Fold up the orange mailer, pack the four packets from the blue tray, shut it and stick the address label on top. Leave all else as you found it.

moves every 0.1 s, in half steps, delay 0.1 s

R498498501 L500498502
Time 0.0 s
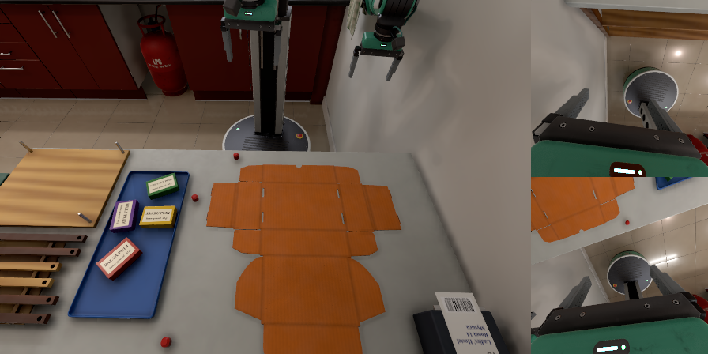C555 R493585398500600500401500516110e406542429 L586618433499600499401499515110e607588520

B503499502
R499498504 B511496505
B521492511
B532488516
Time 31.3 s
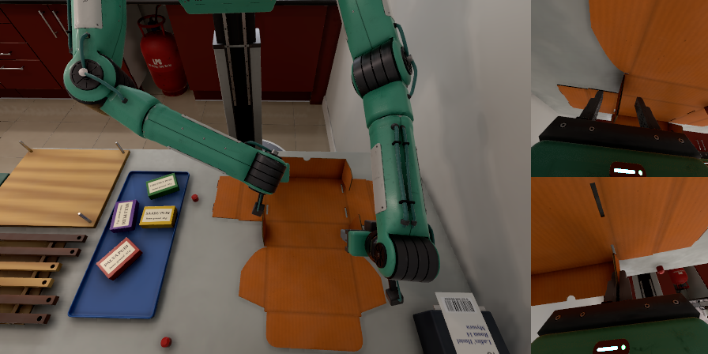C555 R503645354503576565400500504002e420573356 L558647307501585553400500503060e563573368

R499514496521500499500
R498512501506502500500
hold
hold
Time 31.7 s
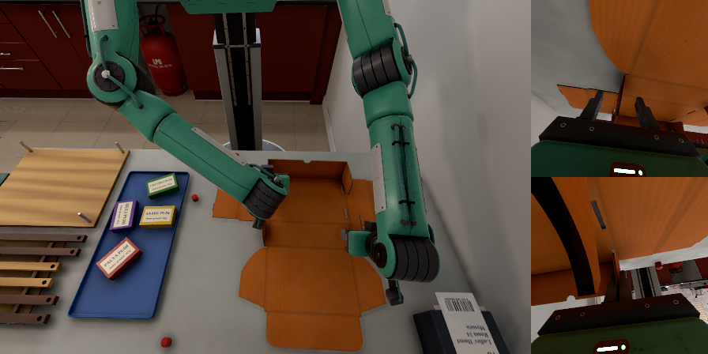C555 R503646353503566575400500504002e428576359 L558647307501585553400500503060e562573368

hold
hold
hold
L500496506
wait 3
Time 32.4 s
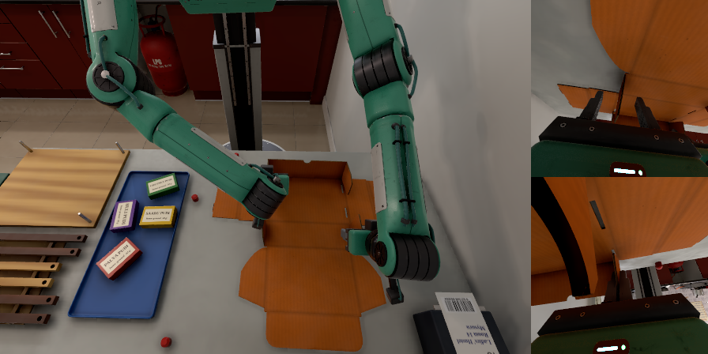C555 R503646353503566575400500504002e428576359 L558646308501585553400500503060e563574369

R500498502500500500500
hold
hold
hold
hold
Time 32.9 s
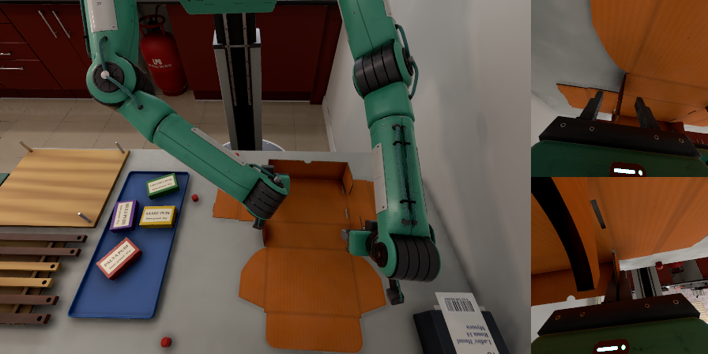C555 R504646353503566575400500504002e428576358 L558647307501585553400499503060e563574369

R497500503500500500538 L497498505500500500480
L497498503
hold
hold
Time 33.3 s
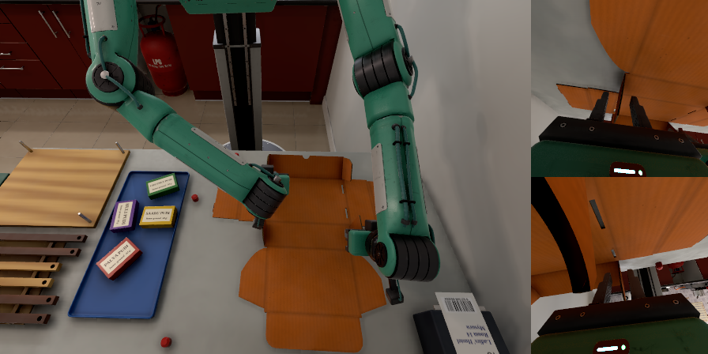C555 R503646353503566575400500505039e428576358 L558647307501585553400499503040e563574369

R497498503498500500500
R498506508477500500500
R497514514456500503500
R496510515446500503500
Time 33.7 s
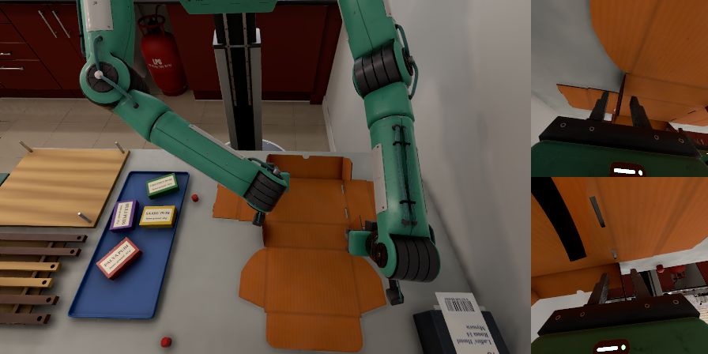C555 R503647354503574567400500504040e425575358 L558647307501585553400499503040e563574369

R497504514446500501500 L499496506
R499500512446500501500 L499508512
R499498512446500503500 L499518518
R499498512446500503500 L498516514
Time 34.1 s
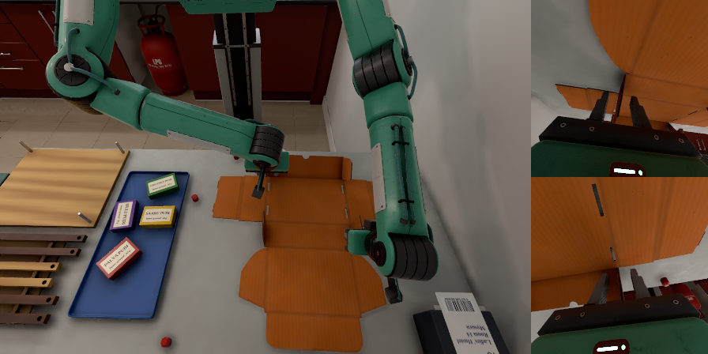C555 R503649356501595532400500504040e415570354 L558648309501585553400499503040e563574369

R498496510446500503500 L498504508
R498496510446500503500
R498494510446500503500 L499496504
R499492510446500501500
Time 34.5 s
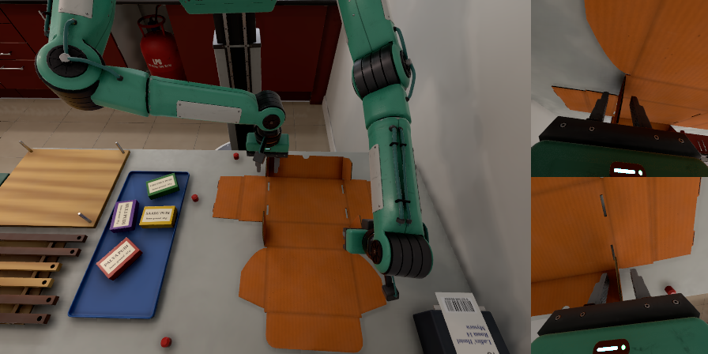C555 R503648358499600491400500504040e415565351 L558650310501585553400499503040e564576370

R500490508446500501500
R499490510446500503500e543510509
R499488510448500503500e546514512
R498492508465500501500
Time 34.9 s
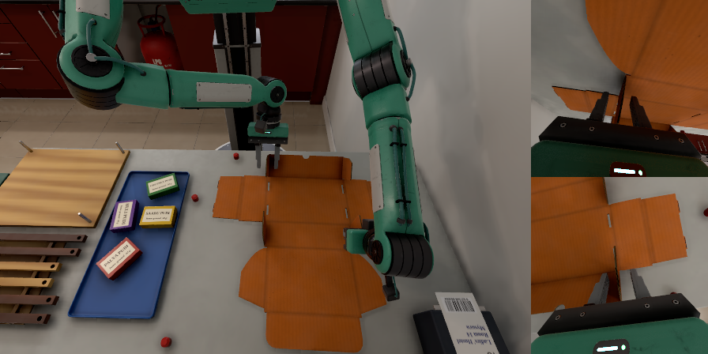C555 R503646360498588453400500504040e423565352 L558650310501585553400499503040e564576370

R499496504
hold
hold
hold
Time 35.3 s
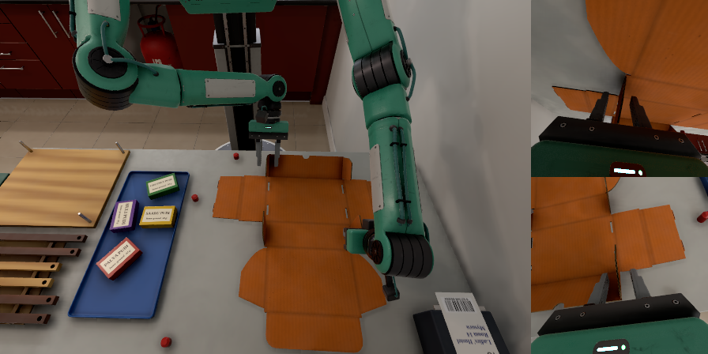C555 R503645361498583444400500504040e427567353 L558650309501585553400499503040e564576370

hold
hold
R499498504 L497496505
hold
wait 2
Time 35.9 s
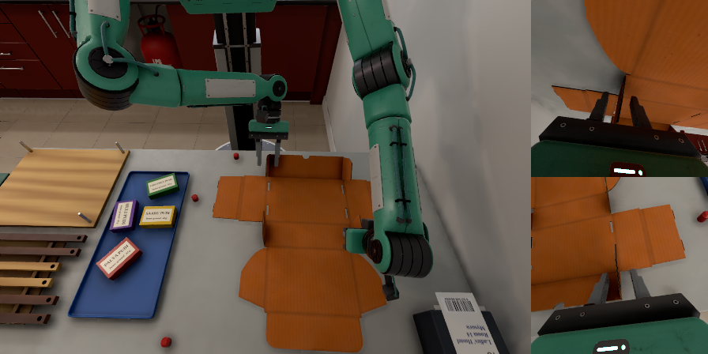C555 R504645361498583444400500504040e427567353 L558650310501585553400499503040e564576370

R500498494500500500460 L497496495500502500460
R499498487 L497496489
L496496491
R497498497502500500500 L500498500498500500500
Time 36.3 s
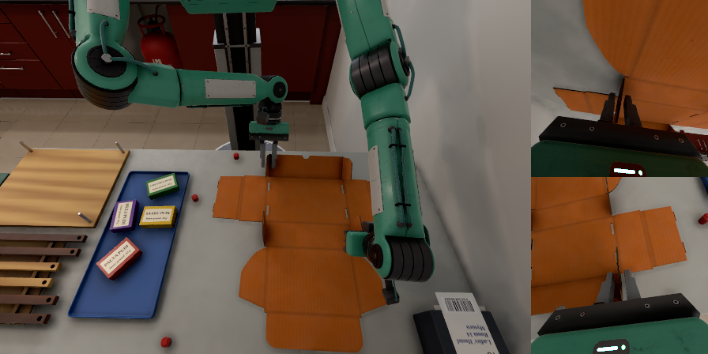C555 R504645359498583444400500505009e427566353 L558650308501585553400499504006e561574368

R497498497510500501500 L500494506488500499500
R497498495523500500500 L502490509476500498500
R498498491533502498500 L503488513467500500500
R497500489542502498500 L503486513461500500500
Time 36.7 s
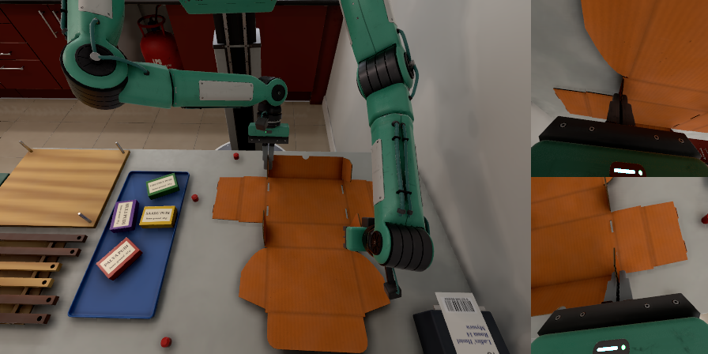C555 R504645357498589454400500504002e424565352 L558649308502590543400500504002e568579374

R496502484548500500500 L502486515452500500500
R496504483552500499500 L501486519446502501500
R496508483552502499500 L501486521444502502500
R496510483552502499500 L500488523442502502500
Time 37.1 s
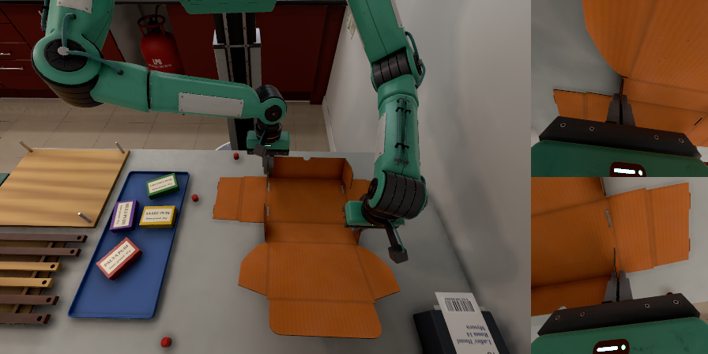C555 R504646354500599489400501504002e416562350 L558646312501600509400500503002e584589393

R496510484550500498500 L500490525440502501500
R498512485546500499500 L499492527438502501500
R499512489537500499500 L499496527440504501500
R498512491529500499500 L499500527440504501500
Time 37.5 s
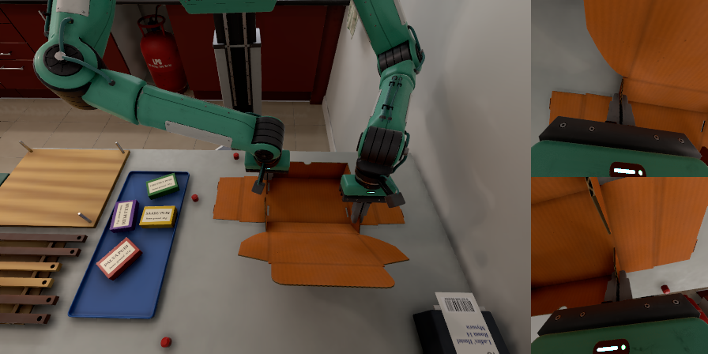C555 R503648351501596527400500504002e415565351 L558644316499594466400500503002e597595417

R497508495517502498500 L499502527442502502500
L497506526446502501500
L496508524452502500500
L496510522457502499500
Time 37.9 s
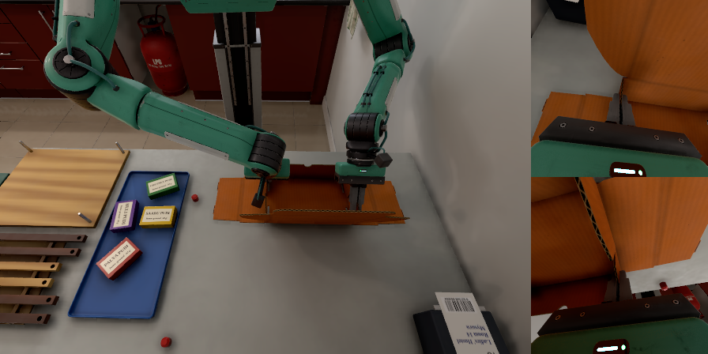C555 R503648350502593537400500505002e417567352 L559644321498571430400499503002e601598441

L496510517463502499500
L496512515469502498500
L495512511482502499500
L496514507
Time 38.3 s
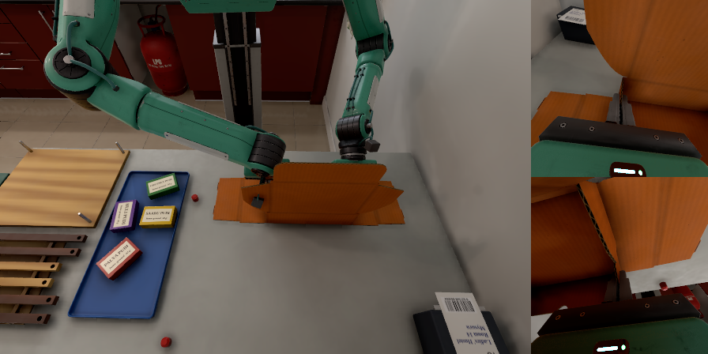C555 R503648350502593537400500505002e417567352 L559645324498550413400500503002e592604458

R498506500500500500500
L495516505
hold
hold
R498506500500500500540
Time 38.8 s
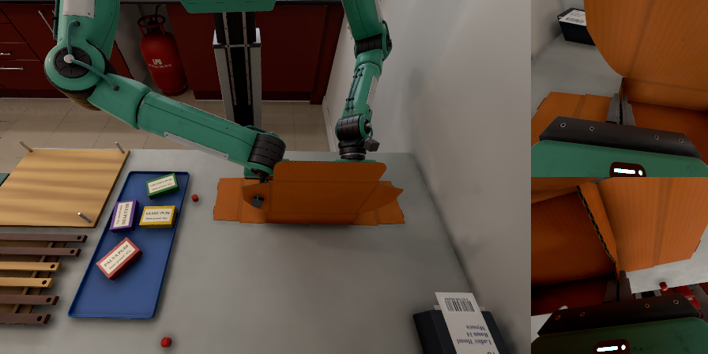C555 R503648350502593537400500505002e417567352 L559645324498549413400500503002e591604458

hold
hold
hold
hold
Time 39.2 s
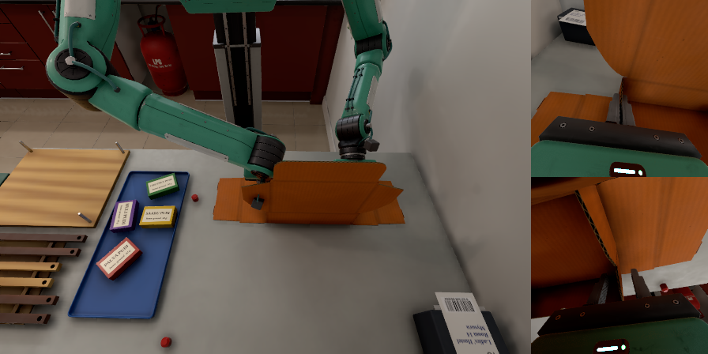C555 R503649350502593537400500505042e417568353 L559645324498549413400500503002e591605459

hold
R497482495
R493442478
R480416464493502494500
R456430470478504480500e404468490
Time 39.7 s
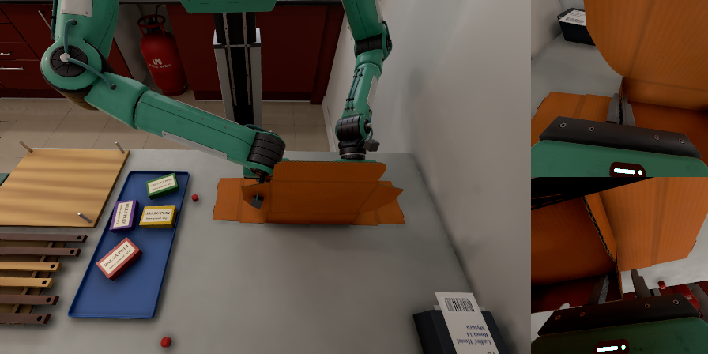C555 R503644348502593537400500505042e416565351 L559645324497549413400500503002e591605459

R431452478468506471500
R416462483463508466500
R415470486464508462500
R418486491470506463500 L497516505
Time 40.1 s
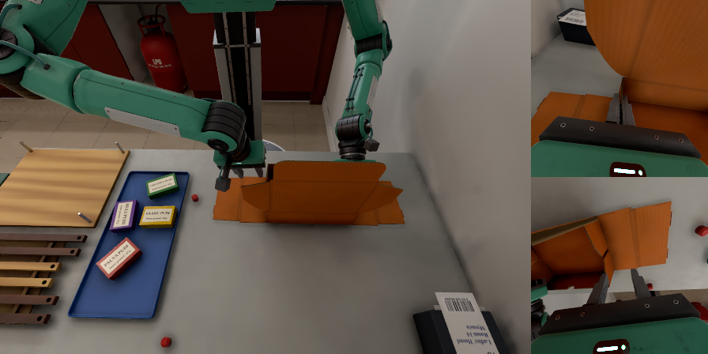C555 R490631342521596516402520507042e389559352 L559645324497550413400500503002e592604459

R417506495476504463500
R415534501487504464500
R412556504495502464500
R410566504499500465500
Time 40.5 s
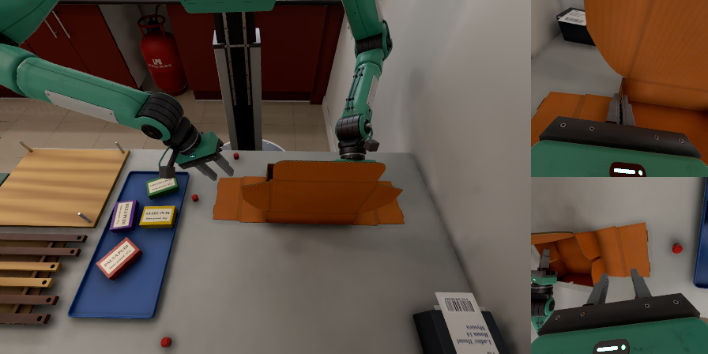C555 R472633340547588498412547504042e360560367 L559645324497549413400500503002e592604459

R423556503497500470500
R458530502498502483500
hold
hold
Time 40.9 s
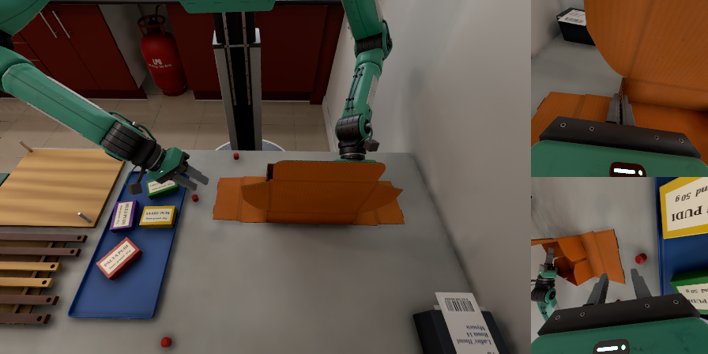C555 R456644341564577497424564504042e346563381 L559645324497550413400500503002e592604458

hold
hold
hold
R504498501
hold
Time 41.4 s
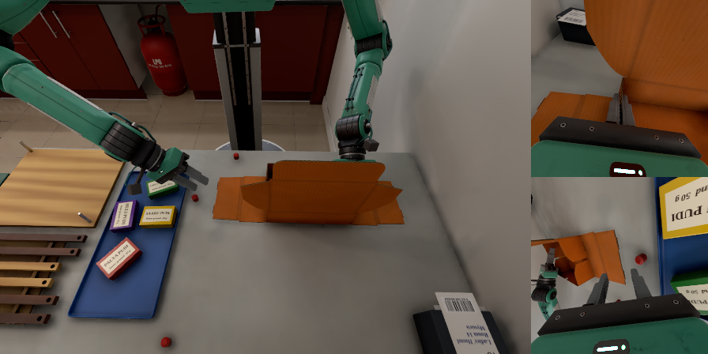C555 R456644341564577497424564504042e346563381 L559645324497550413400500503002e592604459

hold
R502500500
hold
hold
R497498497500498500500 L501516504498502508500
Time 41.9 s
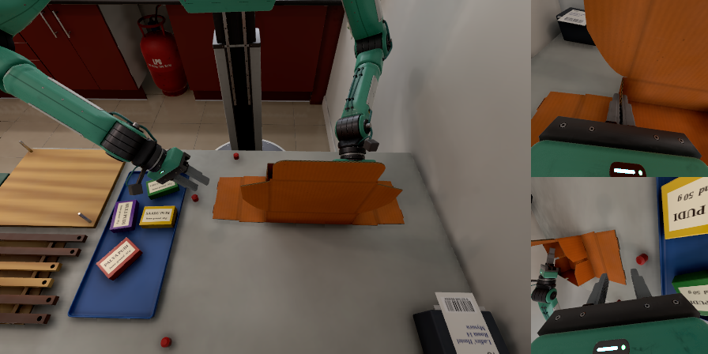C555 R457644341564577497424564504042e346563381 L559645324497550413400500503002e592604459

R493498494 L505516505499502518500
R495498495500498500500 L509516504499500527500
L509516504499500527500
L507516504500500523500
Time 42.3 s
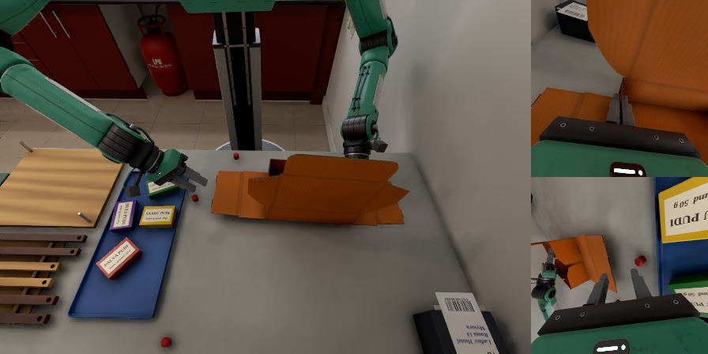C555 R456644340564576498424564503042e346563381 L560645324490549413401487504002e595602458

L505518505499500518500
R514500502
R533500500
R544500499 L499516504
